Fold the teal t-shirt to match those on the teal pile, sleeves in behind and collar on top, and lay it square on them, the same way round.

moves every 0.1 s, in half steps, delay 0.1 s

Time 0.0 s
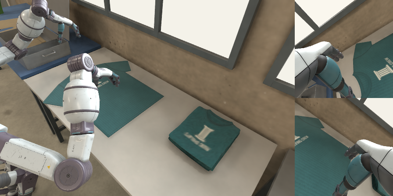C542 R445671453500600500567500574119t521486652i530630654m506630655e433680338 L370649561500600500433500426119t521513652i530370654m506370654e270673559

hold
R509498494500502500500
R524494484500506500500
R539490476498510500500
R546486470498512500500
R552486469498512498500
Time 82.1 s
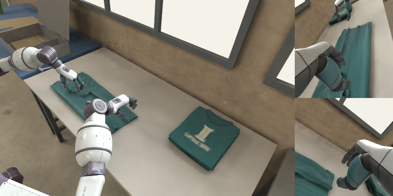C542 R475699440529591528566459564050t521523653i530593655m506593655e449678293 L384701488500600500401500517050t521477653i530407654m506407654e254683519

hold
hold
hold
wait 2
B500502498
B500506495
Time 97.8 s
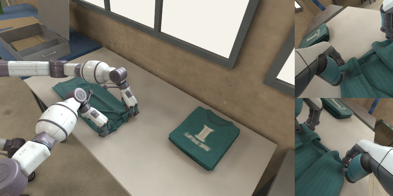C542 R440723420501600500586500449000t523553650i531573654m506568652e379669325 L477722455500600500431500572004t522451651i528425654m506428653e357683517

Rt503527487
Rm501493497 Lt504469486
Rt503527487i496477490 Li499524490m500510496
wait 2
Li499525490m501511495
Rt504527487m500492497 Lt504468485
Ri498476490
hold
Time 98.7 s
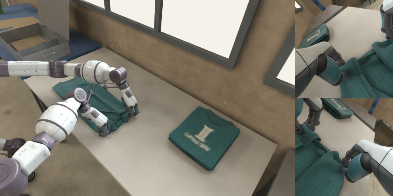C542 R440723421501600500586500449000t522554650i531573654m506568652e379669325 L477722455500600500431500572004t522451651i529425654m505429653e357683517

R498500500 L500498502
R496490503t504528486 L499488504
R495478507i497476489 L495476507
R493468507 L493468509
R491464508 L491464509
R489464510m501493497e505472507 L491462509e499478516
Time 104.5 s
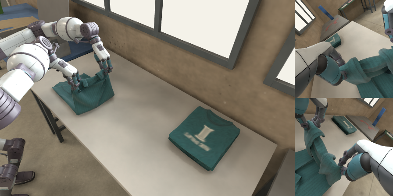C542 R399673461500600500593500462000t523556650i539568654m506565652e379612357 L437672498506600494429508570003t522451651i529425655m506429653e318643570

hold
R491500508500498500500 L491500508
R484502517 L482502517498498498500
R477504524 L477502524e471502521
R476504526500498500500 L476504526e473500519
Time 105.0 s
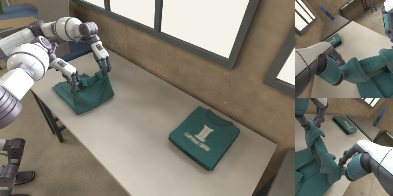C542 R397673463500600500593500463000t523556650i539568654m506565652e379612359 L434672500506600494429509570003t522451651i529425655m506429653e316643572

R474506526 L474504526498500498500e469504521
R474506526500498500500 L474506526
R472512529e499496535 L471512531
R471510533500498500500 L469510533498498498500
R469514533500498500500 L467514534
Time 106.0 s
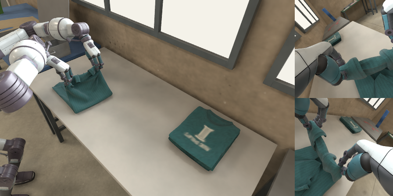C542 R381680480500600500594500467000t523556650i539568654m506565652e380612377 L418678517510599491429514569003t522451651i529425655m506429653e296649584

R465524536e488484549 L465522536498500498500e451510520
R467526534500500498500e480468550 L465526536498500498500e451510520
R467528534e482478552 L465530536498500498500e450514516
R467532534500500498500 L465534534498500498500
R469538533500500498500 L469538531498500498500
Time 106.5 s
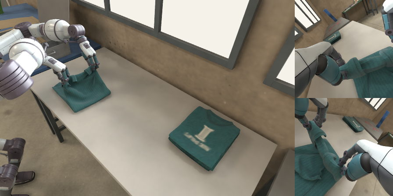C542 R372687490502600500594498467000t523556650i539568654m506565652e377609390 L409685526512599489429516568003t522451651i529425655m506429653e283653589

R472538529500500498500 L473538531498500498500
R483522519500498498500 L483522519
Li500526489
R500500498500500500500 L500498498
hold
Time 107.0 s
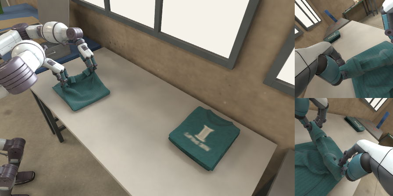C542 R367693495503600499595497468000t523556650i539568654m506565652e376612400 L404691531513598487429518568003t521451651i528425655m506429653e274656592

hold
hold
R488516512500500498500 L488516512
R477532522 L477532522498500498500
R472538527500500498500e501540544 L474540528
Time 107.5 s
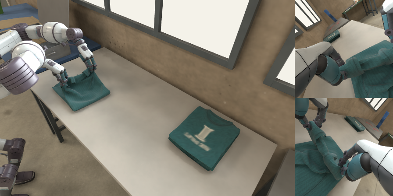C542 R366695496504600499594496467000t523556650i539568654m506565652e376612401 L403693532513598488429518568003t521451651i527425655m506429653e273656592

R476536526499500496500e508554537 L476538528497500496500
R479536522e506550536 L479538522497500496500
R481534519500500498500 L479536520498500498500
R480534517500500498500 L480532517496500499500
R482534517500500498500e500540528 L481532519
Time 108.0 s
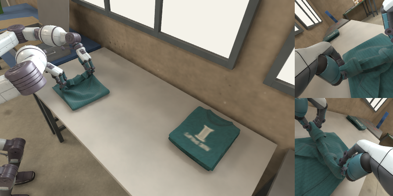C542 R360705502506600498594494467000t523556650i539568654m506565652e376623411 L397703539516598485429522567003t521451651i527425655m506429653e264659593

R484532515 L484532517498500498500
R488530512500500498500e503550518 L488530514498500498500e480502501
R489524510 L490524512e482500501
R489522510 L491522509500500498500e486498502
R493514505 L493516505
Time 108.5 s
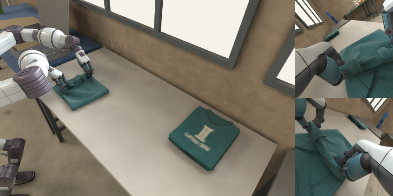C542 R356712506507600498594492467000t523556650i539568654m506565652e377633417 L394711543517597483430524567003t521451651i527425655m506429653e258661594

hold
hold
hold
hold
hold
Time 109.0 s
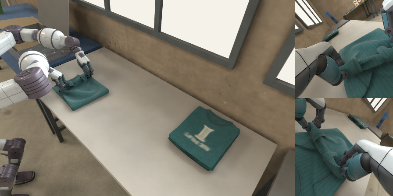C542 R356713506507600498594492467000t523556650i539568654m506565652e377635419 L393712543518597483430524567003t521451651i527425655m506429653e257661594

R500502500 L502502500
R502502500
hold
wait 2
R498502500t502526488i490480491m501493497 L498500500t504472488i502524491m501510496
R496502501t500512495i491488495m501498499 L496500503t504473489i502523491m501509496
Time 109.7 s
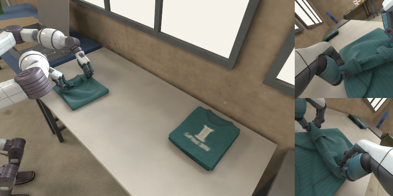C542 R356714506507600498594492467000t523556650i539568654m506565652e377635418 L393712543518597483430524567003t521451651i527425655m506429653e258661594

R494502501t499493501i494499498m500506501 L496502503t503481493i502518494m501506497
R494500501t500490503i499499500m500505502 L496502503t501495499i501508497m500501499
R494500501t500486503i498502500m500508502 L496502503t500507501i501500499m500496500
R496500503t500489502i499502500m500505501 L497500505t499507501i500501499m500498500
R496502503t500492500i499505499m500506500 L497500505t499510501i500498500m500495500
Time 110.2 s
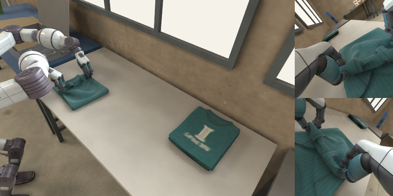C542 R355714506507600498594492467004t521547653i530571655m506571654e376635419 L392713544518597483430524567007t522454652i530425655m506427654e256661594

R496502503t500500499i500501500m500499500 Li500499500m500497500
R494502501t500499500i500503500m500502500 L496502503t500509500i500495500m500495500
Ri500502500m500502500 L496502503t500502500i500498500m500499500
R496500501t500495500i500506500m500506500 L496500503t501502500i500495500m500496500
R496500503t500499500i500502500m500502500 L496500503i500497500
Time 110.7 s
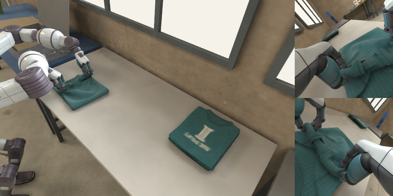C542 R354714507507600498594492467015t521540653i530575654m506575654e376635420 L391713545518597483430524567024t521466653i530421654m506421654e255661594

R494500503t500496500i500504500m500503500 L497502505t500504500i500494500m500494500
R494502503t500499500i500501500m500501500 L497502505t500501500i500499500m500498500
R496502501t500495500i500505500m500505500 Lt500504500i500496500m500496500
R496502501t500499500i500501500m500501500 L496500503t500502500i500499500m500499500
R496500501t501496500i500504500m500504500 L496500503t500505500i500495500m500495500
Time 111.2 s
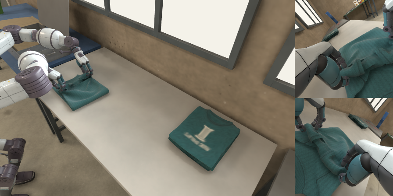C542 R352715507507600498594492467024t521536653i530580654m506580655e376636421 L391713545518597483430524567031t521467653i530417654m506416654e255661594

R494500503t501499500i500501500m500501500 L496502503t500502500i500499500m500499500
Rt500495500i500504500m500505500 L497502505t500504500i500496500m500496500
R496500501t500493500i500507500m500507500 L495500505t500506500i500494500m500494500
R490498502t500490500i500510500m500510500 L491498508
R485496505 L489496510
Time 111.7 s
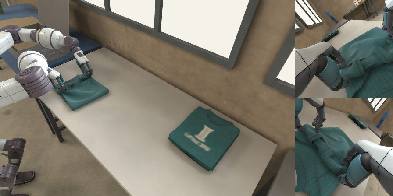C542 R351715508507600498594492467035t521531653i530586654m506586655e375636422 L390713546518597483430524567042t521473653i530411654m506411654e253661594

R483488507 L488488512
R487480506 L489478510
R490468504 L493468507
R494460501 L496460503
R500452498 L500452498
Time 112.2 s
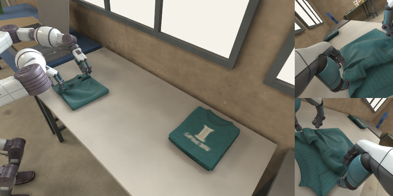C542 R348710509507600498594492467050t521523653i530593654m505593655e374634424 L387709549518597483430525567049t521477653i530407654m506407654e250660595

R508450497t500499500 L505450495t500501500
R513464494e497462484 L512462488
R519478491500502502500i500501500m500501500e499466482 L518478483503500504500i500499500m500499500
R524484488500504502500t500499500e504478477 L521486480505500505500
R528486485501504504500t500499500e510490472 L523486478505502505500t500501500i500498500m500498500
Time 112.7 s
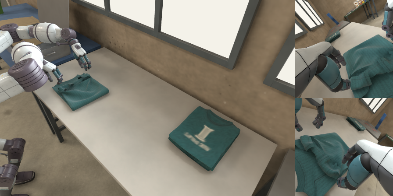C542 R350700508507600498594493467050t521523653i530593654m505593655e373625420 L389698547517597484430523567050t521477653i530407654m506407654e253658594

R530484483501504504500 L526484474505502505500
R531482481503504504500t500498500i500501500m500501500 L528482471505500505500t500502500
R533484479503504506500 L529484469507500507500
R536486474501506506500i500501500m500501500 L531486467507502507500t501502500i500499500m500499500
R538492472501506504500t500499500i500501500m500501500 L535490464507502507500
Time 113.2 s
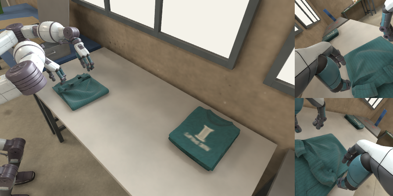C542 R358696503503600499593497463053t521521653i530595654m505595655e376624412 L395695540511599489429516569053t521479653i530405654m506405654e264657593

R538496472503506504500t500499500i500502500m500502500e507480458 L535496464507502507500t500502500i500498500m500498500
R536498470503506504500e499458458 L536498462507502505500t500501500
R535498468501508504500t500499500e494452462 L534500460507502505500t500501500
R535502464500508502500t500499500e500474464 L534502462507502505500t500501500
R535504466502508502500t500498500i500501500m500501500e508494460 L536504462505502505500i500499500m500499500
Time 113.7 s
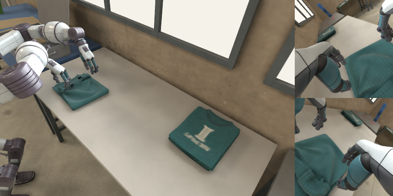C542 R367695495499600500591501458056t521520653i530597654m505597655e378617401 L404693530505600495430507571057t521480653i530403654m506403654e280655590

R537506466503508504500 L538506461505502505500t500501500
R535508466501508504500i500501500 L536508462505500503500t500501500e550492482
R533510466500508502500i500501500 L535510464505500503500e549486480
R529512469500506502500t500499500i500501500m500501500 L531510467505502503500t500501500i500499500m500499500e545492481
R527512469500506502500 L531512469505502503500t500501500
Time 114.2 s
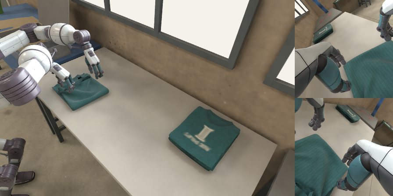C542 R377696486497600502587504451059t521518653i530597654m505598655e380618390 L414695521500600499430501572059t521482653i530403654m506402654e294653585

R527514469500506502500i500501500 L529516469505502503500
R524514472502506500500 L526516472505502503500t500501500
R522516474502506500500 L522516474
R517514479500504502500 L521514476502500502500
R515512481 L518512483502500502500
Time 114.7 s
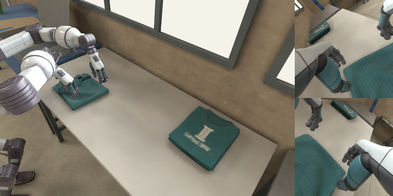C542 R383700478496600503584505446060t521518653i530599654m505598655e382621382 L421699513497600503432496573060t521482653i530402654m506401654e305653580

R508508489500502500500 L511506490
L503502495502500500500
hold
hold
hold
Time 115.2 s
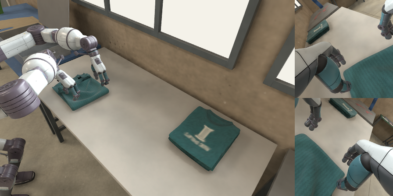C542 R385702476495600503583506445061t521518653i530599654m505599655e383622379 L423701510496600505432494573061t521483653i530402654m506401654e309653578

hold
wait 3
R503504495 L503504495
R507510493i500499500m500499500 L509510492t500499500
R511516490 L513514490m500501500
R510518488t500501500m500498500 L512518488t500498500i499501500e515502492
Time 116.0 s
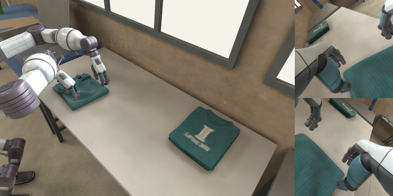C542 R386703475495600503583506445060t521518653i530598654m505598655e383622379 L424702509496600504432494573060t521483653i530402654m506401654e310654577

R510520488t501503500i500499500 L512520488t500497500i499502500e513498492
R510522488t501509499i500495500m500497499 L511522490t501491500i500506500m500503500
R508524489t500501500i500500501m500499500 L511524490t500499500i500501500m500500501
R507526491t500507500i500495500m500496500 L509528491t500493499i500505500m500503500
R507526495t500498500i500499500m500499500 L507528493t500502500i500499500
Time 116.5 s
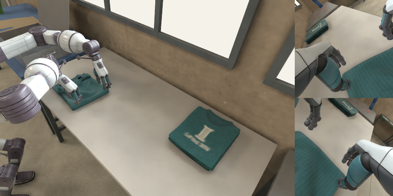C542 R388709472495600503583506445052t522523653i530595655m505595654e384625376 L427707506496600504432494573051t522476653i530406654m506404654e313655575

R504528497i500499500 L504528497t500502500m500502500
R500528500t500497500 L502526500i500498500
R500528500i500501500 L500528500
R502526500 L500528500
R500526500 L500528500
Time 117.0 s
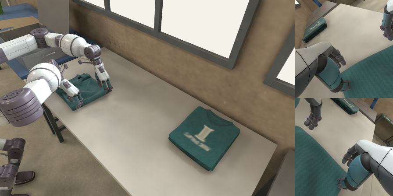C542 R389716471495600503583506445053t521522653i530595655m505594654e385630376 L428714505496600504432494573053t521479653i530405654m506405655e314658575

R500526500 L500524500
R500524500 L500522500e500504500
R500518500 L500520500e500502500
R500514500 L500516500e500504500
R500510500 L498512500e500504500
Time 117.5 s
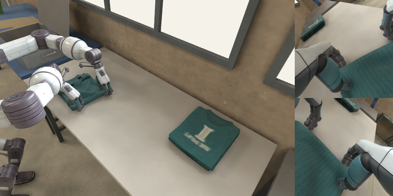C542 R389722471495600503583506445053t521521653i530595655m505594654e386633377 L428721505496600504432494573053t521479653i530405654m506405655e314660575

hold
hold
R500508500t501499501
Rt501501500i500498500m500499500 Lt501498500i500501500m500502499
Rt501505500i500496500 Lt501497500i500502500
Rt501501500i500499500 Lt501489499i500506499m500504499
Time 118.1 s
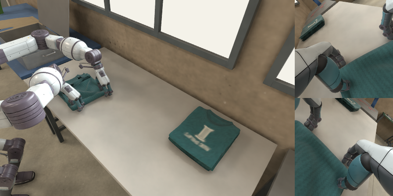C542 R389722471495600504583507445052t521522653i530594655m505594654e386634376 L428721505496600505432494573052t521478653i530405654m506406654e314661575

Rt501501500i500499500 Lt501497500i500502500m500502500
Rt501513498i500492498m500496499 Lt501493500i500504500
Rt500501500i500498500m500499500 Lt502482497i500511498m500506499
Rt501504500i500498500m500499500 Lt501498500i500501500m500501500
Rt501512498i500494499m500496499 Lt500504501i500497501m500500501
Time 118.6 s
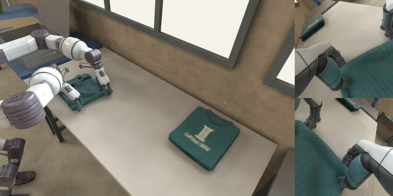C542 R389722471495600504583507445044t521526653i530588654m505591654e386634376 L428721506496600505432494573034t522467652i530415653m506411653e314661575

Rt502522496i500486497m501493499 Lt499508502i500495502m500499501
Rt504534490i500479494m501489497 Lt500507501
Rt504531491i500482495m501489498 Lt500501500i500502500m500502500
Rt502517495i500489498 L500506502t500498500i500502500m500501500
Rt500505500i500495500 L500506502t501492499i500506499m500502500
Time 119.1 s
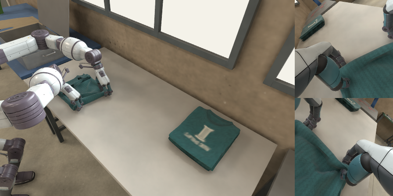C542 R389723471495600504583506445007t523550648i530574651m506580652e386634376 L428721505496600505432494573040t521472653i530411655m506411654e314661575

Rt500502500i500496500m500498501 Lt500498500i500504500m500503500
R500506500t500498501i500499500m499500501 Lt500495499i500505499
Rt499489503i500506502m499503502 Lt501481495i500512497m500507498
Rt498483504i500510502m499506502 Lt503469491i500520494m500510497
Rt498482504i500510502 Lt503475493i500515496
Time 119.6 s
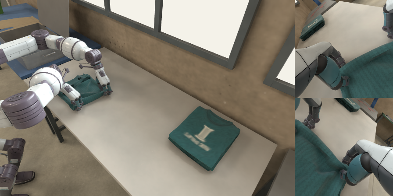C542 R389723471495600504583506445012t523546650i530577653m506580653e386634377 L428722505496600505432494573022t522461651i530422653m506417653e314661575

Rt498483503i500507501 Lt501490497i500507498m500504499
Rt499485503i500502501 Lt500499500i500502500m500501500
Rt499487502 Lt499502502i500501501m500499502
Rt500495502i500498500m500498500 Lt499503502i500500501
Rt501502500i500497499m500499500 Lt499505502i500499501m500499501
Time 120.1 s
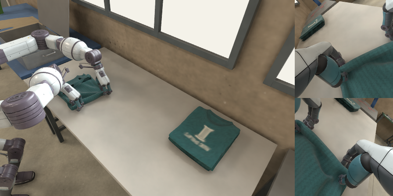C542 R389722471495600504583506445034t521531653i530585655m505585655e386634376 L428722505496600505432494573010t522454650i530425653m506421653e314661575

Rt501509498i500494498m500497499 Lt499509502i500495501m500498501
Rt500502500i500498500m500499500 Lt499512502i500493501m500497500
Ri500501500 Lt499511502i500493501m500497501
Rt501504500i500499500m500499500 Lt500510501i500497500m500498500
Rt501512497i500493498m501495498 Lt500506501i500501500m500501500
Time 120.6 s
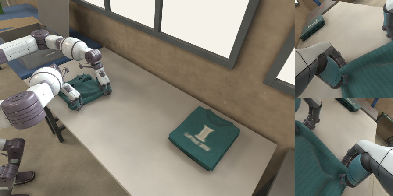C542 R389722471495600504583507445028t521534653i530582654m505583655e386634376 L428722505496600505432494573025t521463652i530418655m506418654e314661575

Rt502522493i499486496m501492497 Lt500502501i500501500m500501500
Rt503525492i499485495m501491497 Lt501492499i500505499m500503499
Rt502516495i500490497m500495499 Lt502482496i500510497m500505498
Rt501508498i500495499 Lt502477493i499513496m500507497
Rt502513496i500492498m500496499 Lt503472489i499517494m501509497
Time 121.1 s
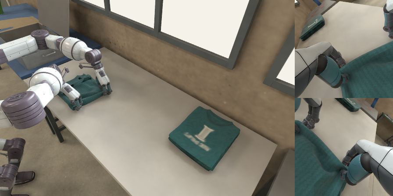C542 R389723471495600504583506445006t522548650i530572652m506576652e386634377 L428722506496600505432494573012t522456651i530425653m506422653e314661575

Rt501512496 L502506500t502479492
R502508500t502519493i500487496m500493498 Lt503476490i500516494m500507498
Rt502518494 Lt503475489i500517494m500507498
Rt503525490i500483494m500491497 Lt503473488i500518493m500508497
Rt503526489i499482493m500490497 Li500519493m500509497
Rt503528488i499480492m501489496 Lt503472488
Rm501489496 Li499520493
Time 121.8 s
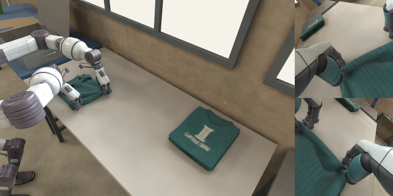C542 R389723471495600504583506445004t523548650i530572653m505573653e386634377 L428722505496600505432494573004t522451650i530427653m506426652e314661575

Rt503529487i499479492m501489496 Lm501509497
Lt503471487i499521492m501510497
Rt503530487i499478491m500488495 Li500522491m501510496
R500510500 Lt504470486m501510496
Rt504531486 Lm501511496
Ri501477490m501488495
hold
